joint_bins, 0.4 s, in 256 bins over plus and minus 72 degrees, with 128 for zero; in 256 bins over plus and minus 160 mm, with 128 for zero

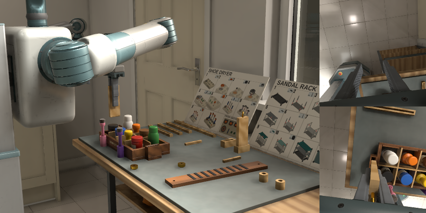R joints 100 -19 -96 84 -80 81 -78, 427 266 164, 0 0 -100, 0 -100 0, 14. L joints 111 93 -96 123 -83 103 -59, 385 531 224, 0 0 -100, 100 0 0, 54. Torso joints 680. Base. Camera -323 -1366 541, 50 84 -22, 86 -52 -1

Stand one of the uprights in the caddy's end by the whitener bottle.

122 127 122 128 123 124 129 14 128 128 128 128 128 128 128 107 128 128 128 128
